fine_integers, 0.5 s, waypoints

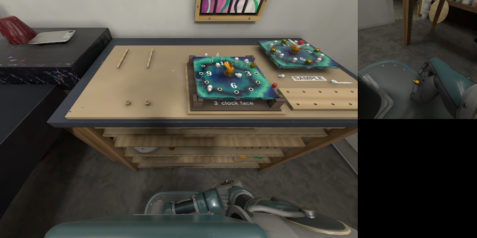R -31 157 258, -40 -13 -91, -32 95 0, 19, tips 17 23 106, 17 70 108, 6 43 74, -10 40 66, -22 38 60. Base. Head 0 54. Camera 124 -1 1083, 59 0 -81, 0 -100 0
-3101,15691,25803,4381,-26715,942,1871,1704,2328,10647,1705,7048,10775,603,4349,7423,-981,4017,6625,-2162,3846,5979,0,0,0,-14,9410

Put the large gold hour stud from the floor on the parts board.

-3037,15664,24620,4365,-26733,938,1882,1706,2309,10647,1706,7005,10768,601,4331,7476,-986,4004,6673,-2143,3845,5983,-12,-7,0,-5,9412
